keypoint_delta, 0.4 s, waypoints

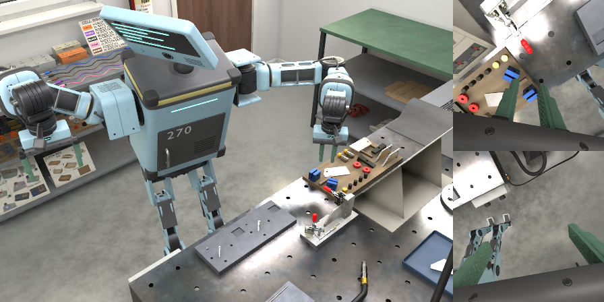R -452 700 883, 0 100 0, -88 0 -48, 110. L 331 935 1215, 0 100 0, -98 0 17, 28. Base. Camera 1125, -1 59 80, 100 2 0

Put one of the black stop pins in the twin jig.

R500500500 L612613534502501507497501491
